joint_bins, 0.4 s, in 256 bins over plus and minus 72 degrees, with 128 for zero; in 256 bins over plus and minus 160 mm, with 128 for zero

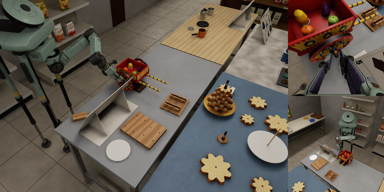R joints -45 115 78 111 97 97 -103, 755 -50 159, 49 28 -82, 58 -81 6, 22. Torso joints 618. Base. Camera 1149 -1183 1140, -13 70 -70, 98 18 0

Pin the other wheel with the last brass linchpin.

124 127 115 131 126 129 138 132 127 128 128 128
